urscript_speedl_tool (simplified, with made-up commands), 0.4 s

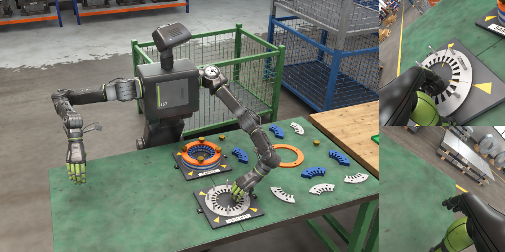R -472 1049 1309, 1 100 0, 16 0 -99, 96, tips 15 -12 123, 21 106 124, 4 106 125, -13 107 122, -28 104 102. L 223 1181 1310, -4 100 8, 95 1 30, 65, tips 15 -7 124, 21 -87 125, 4 -87 126, -12 -87 122, -27 -88 110. Base. Camera 1217, -1 53 85, 100 1 0

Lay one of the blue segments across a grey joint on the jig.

right: speedl(in_tool([-0.001, 0.001, 0.001, 0.00, 0.00, 0.00]), a=5)
right: rq_move(0)
right: set_thumb([0.000, 0.000, 0.000])
right: set_index([0.000, 0.000, 0.000])
right: set_middle([0.000, 0.000, 0.000])
right: set_ring([0.000, 0.000, 0.000])
right: set_little([0.000, 0.000, 0.000])
left: speedl(in_tool([0.119, 0.043, -0.106, 0.01, -0.01, -0.02]), a=5)
left: rq_move(81)
left: set_thumb([0.000, 0.000, 0.000])
left: set_index([0.000, 0.000, 0.000])
left: set_middle([0.000, 0.000, 0.000])
left: set_ring([0.000, 0.000, 0.000])
left: set_little([0.000, 0.000, 0.000])
set_base([0.000, 0.000, 0.000])
